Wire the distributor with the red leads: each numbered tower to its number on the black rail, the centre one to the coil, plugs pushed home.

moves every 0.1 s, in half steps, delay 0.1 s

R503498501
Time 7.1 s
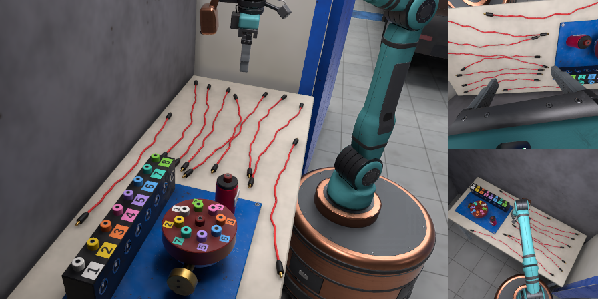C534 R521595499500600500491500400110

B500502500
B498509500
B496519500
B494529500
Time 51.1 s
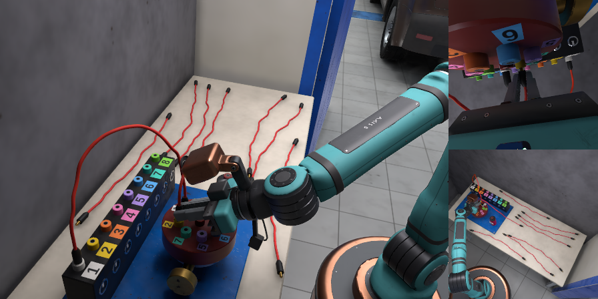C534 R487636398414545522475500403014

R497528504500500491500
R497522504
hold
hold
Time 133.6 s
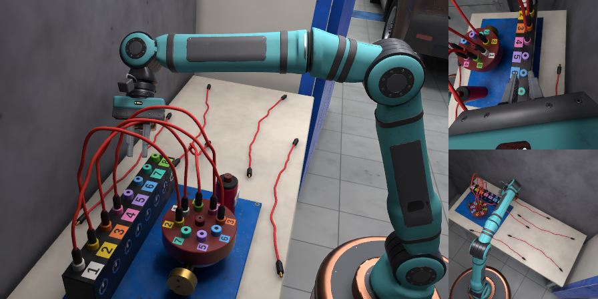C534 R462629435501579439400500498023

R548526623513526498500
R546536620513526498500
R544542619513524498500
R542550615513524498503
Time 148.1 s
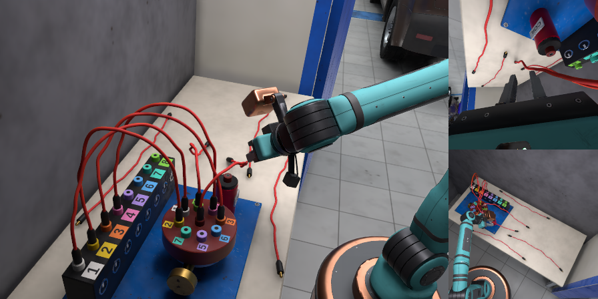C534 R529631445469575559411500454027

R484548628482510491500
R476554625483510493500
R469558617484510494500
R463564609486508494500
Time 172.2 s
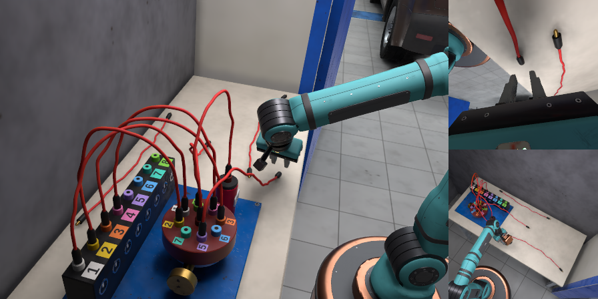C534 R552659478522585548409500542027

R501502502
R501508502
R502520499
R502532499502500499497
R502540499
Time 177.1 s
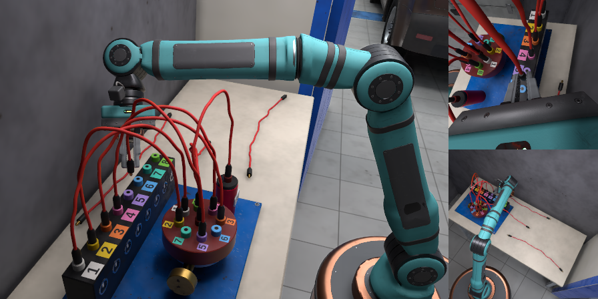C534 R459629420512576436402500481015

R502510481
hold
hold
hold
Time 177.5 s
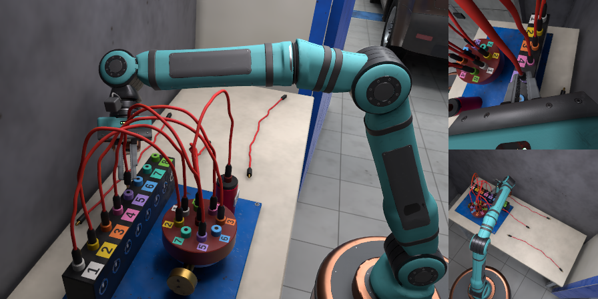C534 R459632416513574434402500480015

hold
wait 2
R503502501
R503506501
R503514501
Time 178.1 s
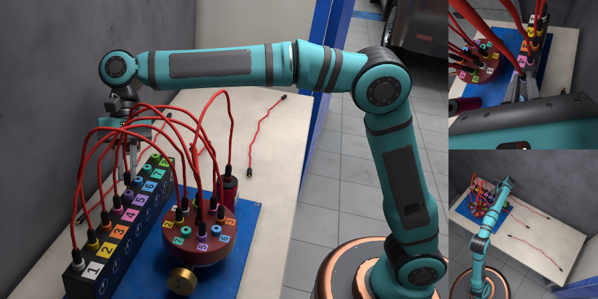C534 R459632416513574435402500481015

R502518499
R502520499
R502520499
R502520499503500501500
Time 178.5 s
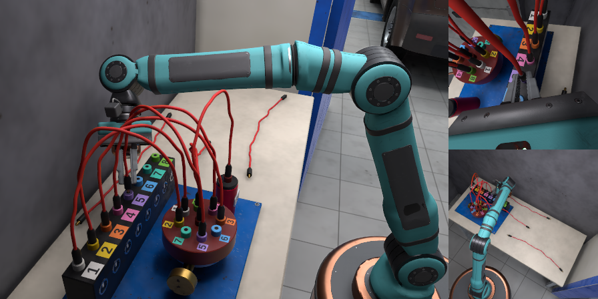C534 R459635416513574434402500481015

R502526499504500500500
R503530496507500501500
R503532496507500501500
R502532495
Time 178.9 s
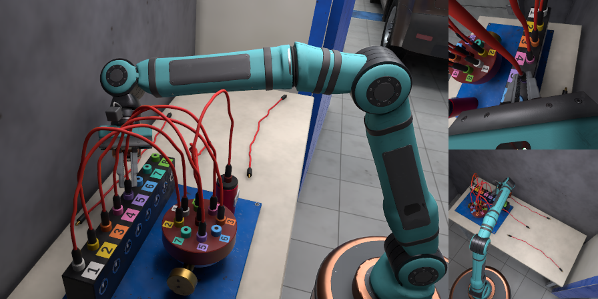C534 R459637416512575435402499481015

R504528494506500499500
hold
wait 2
R502512499504498498500
R501500502499498498500
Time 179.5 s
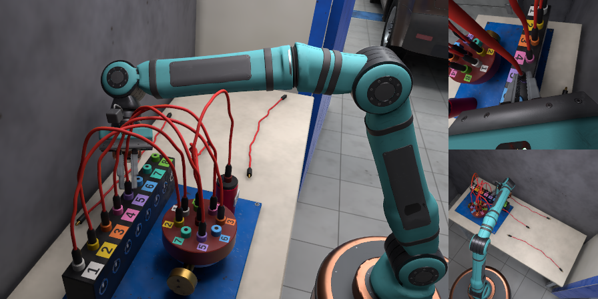C534 R459638416512575435402499481015

R501496502
hold
hold
hold
R503496501498500501510
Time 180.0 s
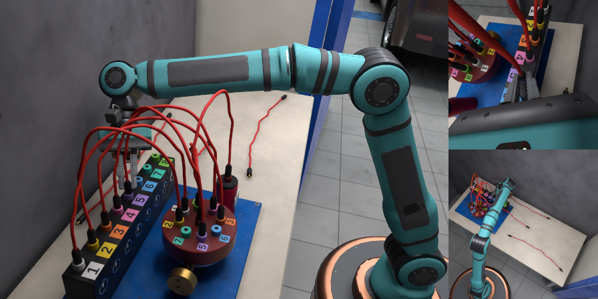C534 R459638416513575435402500480015

R503496501500500500506
hold
hold
R501496502
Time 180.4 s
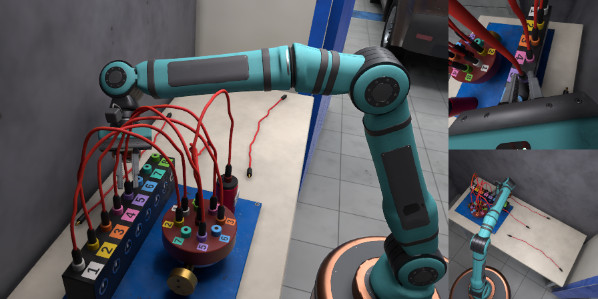C534 R459638416513574435402500480021

R502494504
R500488513501502502500
R498482528503502501500
R495474549508504503500
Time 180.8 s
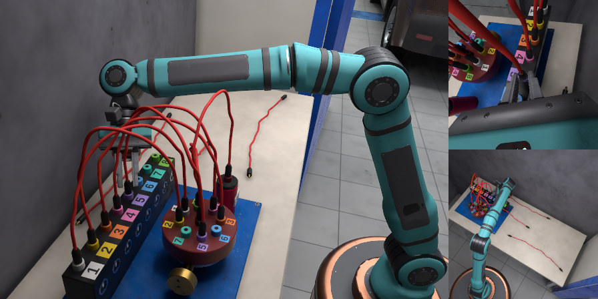C534 R459637417513575435402500481021

R492468575514506502500
R493470596521510503500
R495476614529514504500
R502488623534516506500
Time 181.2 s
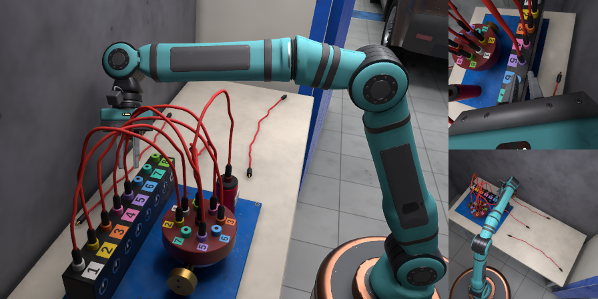C534 R457633429510580441401500484021

R507498630538516504500
R514508631539516503503
R518516631541516502500
R522522629541516502500
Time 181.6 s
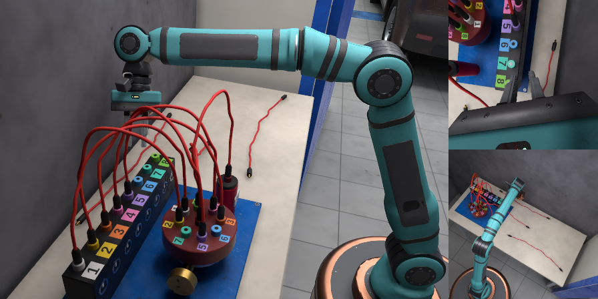C534 R458633451503591458400500494024

R524524628540518501500
R526526627540518501500
R528530628541518498500
R530530628541516498500
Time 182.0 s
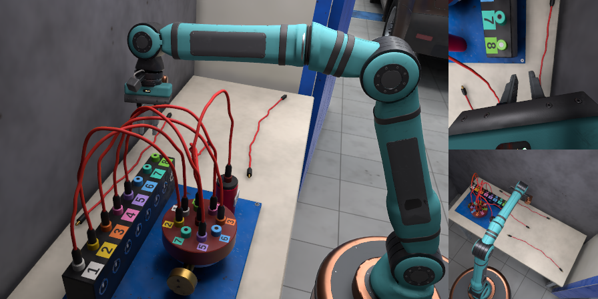C534 R462637472499598480400500504024

R529530626540516496500
R528530628540516496503
R527530627539516494500
R527530627539516494500
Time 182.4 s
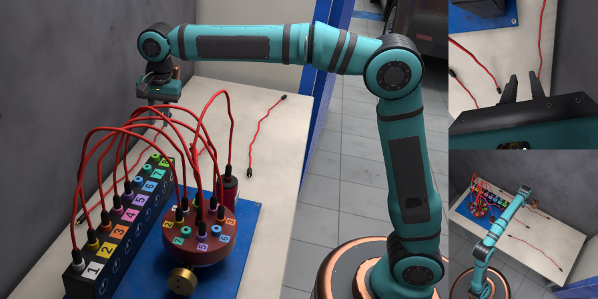C534 R466643494500600502401500513027

R526530627537516493500
R526530627537514493500
R524532628536514492500
R521532627535514490500
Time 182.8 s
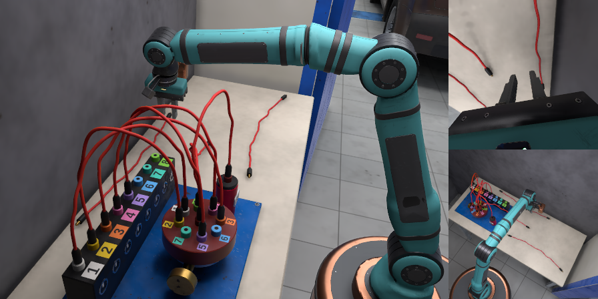C534 R470648515505597522403500522027

R516532625533514491500
R513532620531514492500
R510532608528512493500
R507532588523510493503
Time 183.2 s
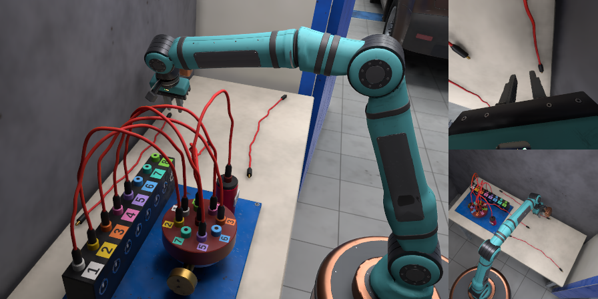C534 R472654536512591539405500530027

R504528564517506494500
R502522541
R504514522505502497500
R503506510
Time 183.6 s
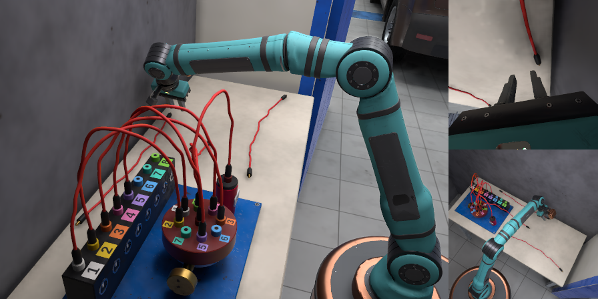C534 R473659547517587546406500534030

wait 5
R503496496
hold
hold
R500498500501498502500
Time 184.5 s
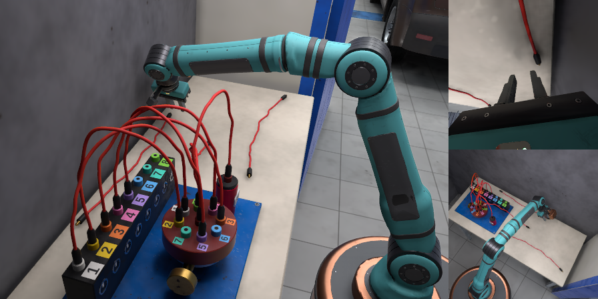C534 R473659548517587547406500534030

R495502503501494502510
R486512511500484500500
R478522519498476501505
R475534523498474501500
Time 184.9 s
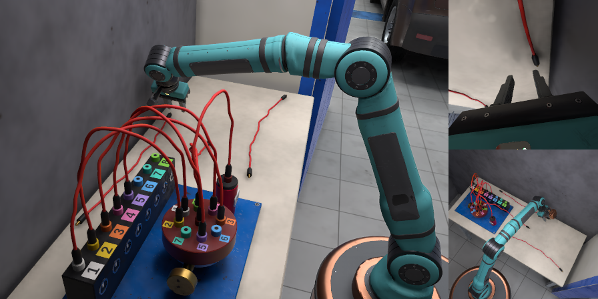C534 R472661549515587548404500529045

R480540518498478501500
R487542511500486500500
R493540503500492500500
R498528501
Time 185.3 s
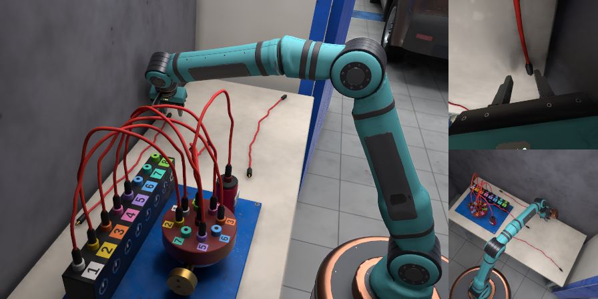C534 R468668552509587548402500518045

R502516499
hold
hold
R501498497
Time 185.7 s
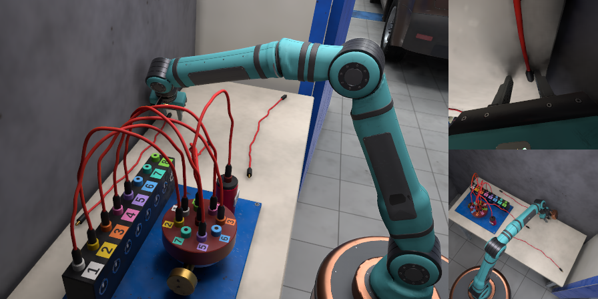C534 R468671552508587548401500517045

R501498497500500500460
R501498497500500500460
R502496499500500500466
hold
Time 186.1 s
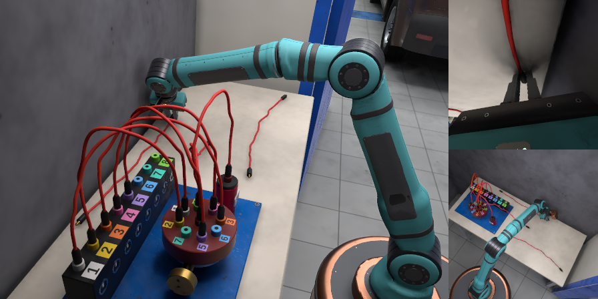C534 R468671552508587548401500517014

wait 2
R502496499
R504494503
R507488510
R511482523
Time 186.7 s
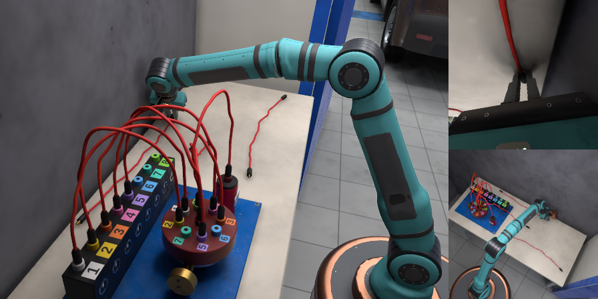C534 R468671553508587548401500517014

R518478542
R524480564
R532484585
R537490600
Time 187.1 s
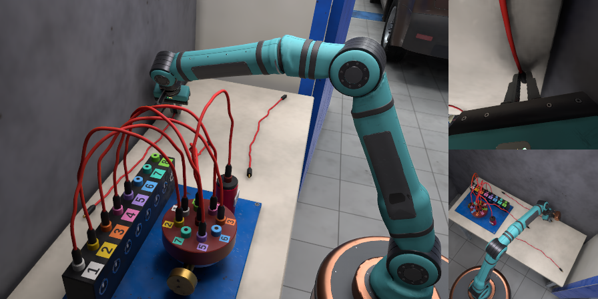C534 R471668561508587548401500517014

R542494611
R544496614
R544496614
R544496614
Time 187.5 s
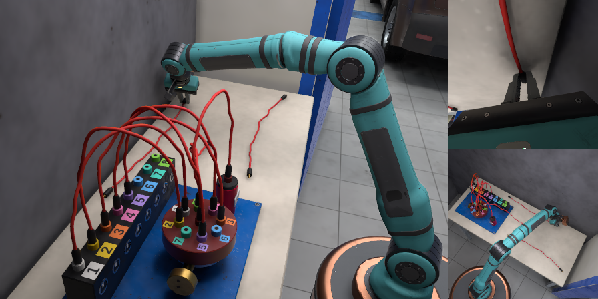C534 R477668579508588548401500517014

R544496614
R544496614
R544496614
R543498613
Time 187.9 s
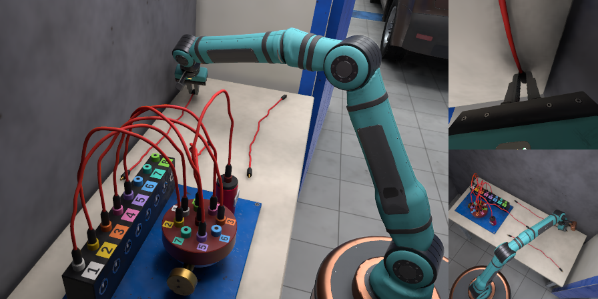C534 R484668599508588548401500517014

R539502604
R534506590
R526510568
R521512548
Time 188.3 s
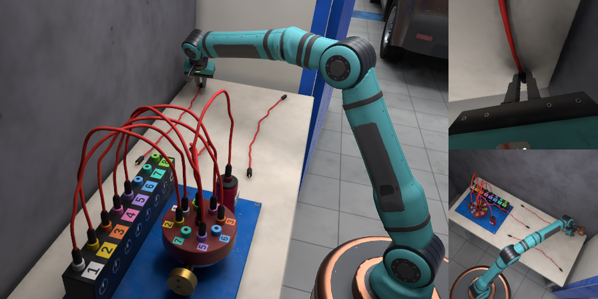C534 R491669616509588548401500517014

R513508527
R509504514
hold
hold
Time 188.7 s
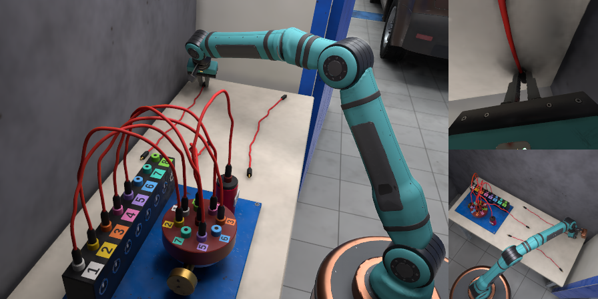C534 R493671621508587548401500517014

hold
R502498499500500500510
R502498499500500500507
R501496497
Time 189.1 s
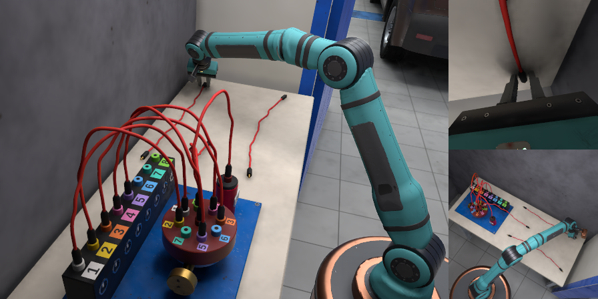C534 R493671621508587548401500517023

R500494496
R500490491
R499484480498500501500
R496476464495502503500
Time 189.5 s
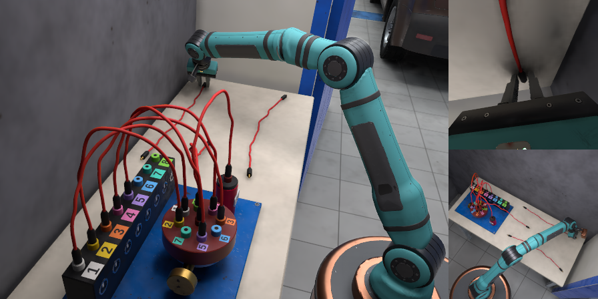C534 R492671621509587548401500517021

R490468438488502503500
R485464414484504503500
R480468390479504503500
R478476375476504505500
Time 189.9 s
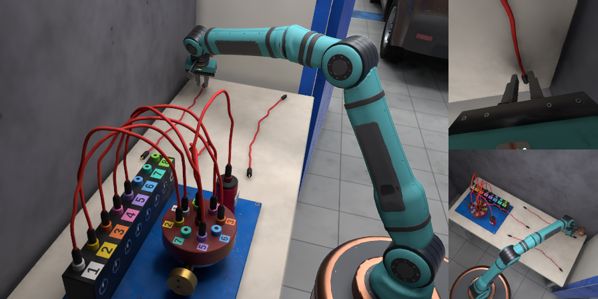C534 R491666610508590542402500518021

R476486367472504507500
R477490365469506506500
R476494363468506507500
R475494364468506507503
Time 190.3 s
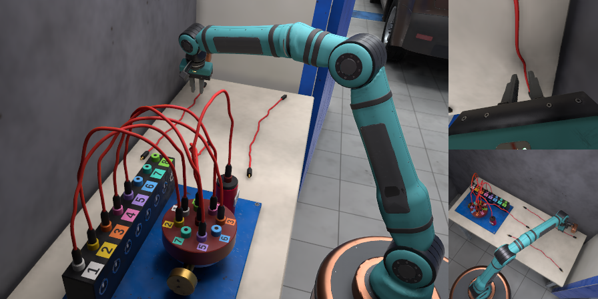C534 R487664589506596527402500521021

R474494362469506508500
R474494362467506509500
R472490363467506509500
R470488364466506507500
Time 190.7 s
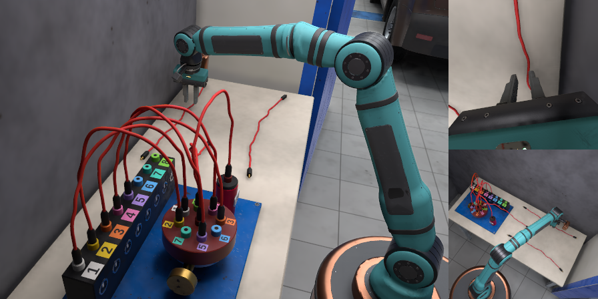C534 R482663566502600510403499525024

R468490364466506507500
R464488364467506509503
R463486367468506511500
R458484367469504510500
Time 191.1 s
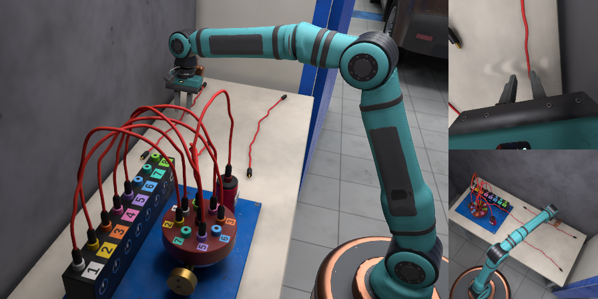C534 R476662544497600491404500528027

R455484369469504508500
R450484369469504510500
R447484375469506510500
R447486379471506509500
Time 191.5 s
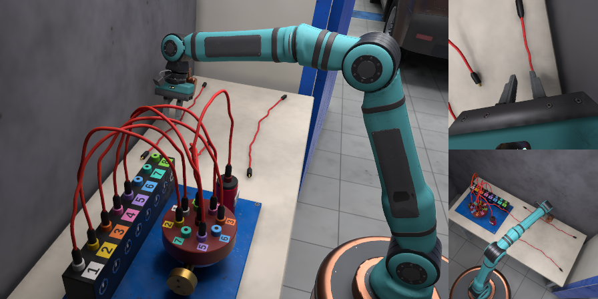C534 R469660522492596474405500531027

R445490391475504508500
R450498404479504508500
R458504427484502508500
R469508448487502506500
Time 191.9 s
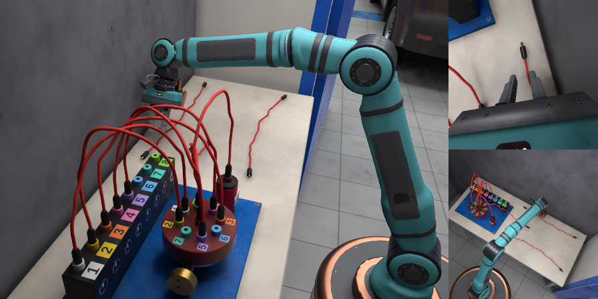C534 R460659504487591462406500533027

R481508469
hold
R498500492
hold
